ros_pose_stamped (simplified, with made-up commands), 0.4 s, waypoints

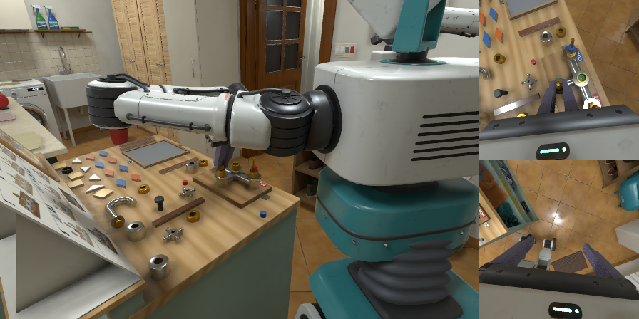R 384 -216 260, 0 0 -100, 0 -100 0, 128. L 416 310 99, 41 17 -90, 37 -93 0, 17. Base. Camera -369 388 481, 89 -16 -42, -18 -98 -2
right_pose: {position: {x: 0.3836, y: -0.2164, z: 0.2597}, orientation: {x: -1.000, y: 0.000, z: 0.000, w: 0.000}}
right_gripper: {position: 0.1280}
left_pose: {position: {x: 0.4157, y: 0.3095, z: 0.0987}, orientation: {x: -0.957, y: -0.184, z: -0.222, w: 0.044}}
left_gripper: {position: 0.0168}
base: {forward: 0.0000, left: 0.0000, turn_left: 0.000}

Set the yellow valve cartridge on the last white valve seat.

right_pose: {position: {x: 0.3836, y: -0.2165, z: 0.2596}, orientation: {x: -1.000, y: 0.000, z: 0.000, w: 0.000}}
left_pose: {position: {x: 0.4154, y: 0.3093, z: 0.0989}, orientation: {x: -0.957, y: -0.184, z: -0.221, w: 0.043}}
left_gripper: {position: 0.0298}
base: {forward: 0.0000, left: 0.0001, turn_left: 0.000}
